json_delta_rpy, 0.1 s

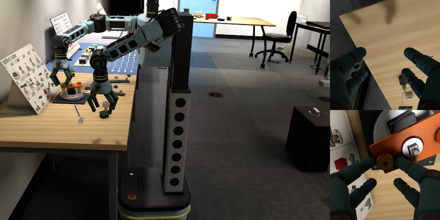R 526 -8 98, 1 8 -100, -99 17 0, 28, tips 19 -23 131, 19 22 131, -19 22 131, -19 -22 131. L 280 438 136, -6 -17 -98, 94 -34 0, 54, tips 19 35 131, 19 -35 131, -19 -35 131, -19 35 131. Base. Camera 201 1788 674, -12 -92 -37, -99 11 6

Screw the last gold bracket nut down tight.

{"right": {"position": {"x": -0.5, "y": 0.1, "z": -0.2}, "grip": 0.18, "thumb": {"thumb_x": 0.0, "thumb_y": 1.5, "thumb_z": 0.0}, "index": {"index_x": 0.0, "index_y": -1.8, "index_z": 0.0}, "middle": {"middle_x": 0.0, "middle_y": -1.8, "middle_z": 0.0}, "ring": {"ring_x": 0.0, "ring_y": 1.8, "ring_z": 0.0}}}
